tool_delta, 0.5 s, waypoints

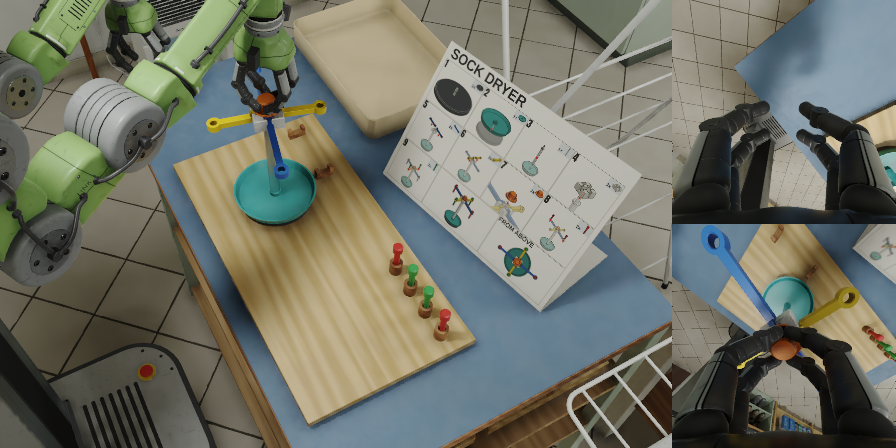R -115 827 886, -5 100 0, 95 4 -32, 0, tips 19 -8 145, 18 7 145, -18 9 146, -18 -10 146. L -389 956 1135, 0 100 0, 99 0 -12, 31, tips 19 24 147, 18 -24 147, -18 -24 147, -18 24 147. Base. Camera 1108, 0 80 60, 100 0 0

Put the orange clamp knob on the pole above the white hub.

R500499498497504619500t499508497i500487494m500485493r500514494 L500500500500500500499t500499500i500500500m500500501r500500501 B500500500
